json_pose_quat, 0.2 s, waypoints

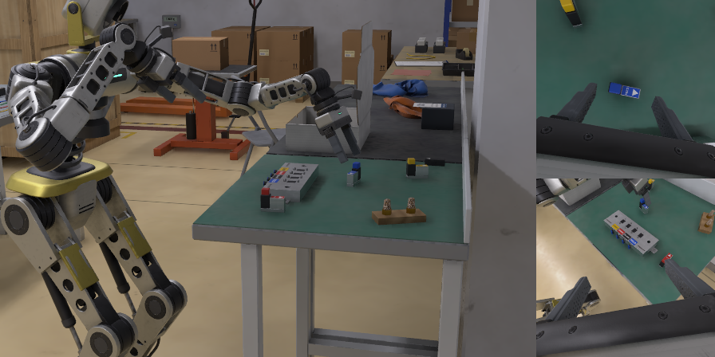R 360 -58 1064, 35 66 -67, 92 -37 12, 110. L 639 283 880, 47 -1 -88, -2 -100 0, 82. Base. Camera 1277 -1478 1340, -43 86 -27, 90 44 -1
{"right": {"position": [0.360, -0.058, 1.064], "rotation": [0.182, -0.742, -0.531, -0.366], "gripper": 0.110}, "left": {"position": [0.639, 0.283, 0.880], "rotation": [0.002, 0.970, -0.007, 0.243], "gripper": 0.082}, "base": [0.000, 0.000, 0.000]}

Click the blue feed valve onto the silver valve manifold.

{"left": {"position": [0.644, 0.282, 0.858]}}
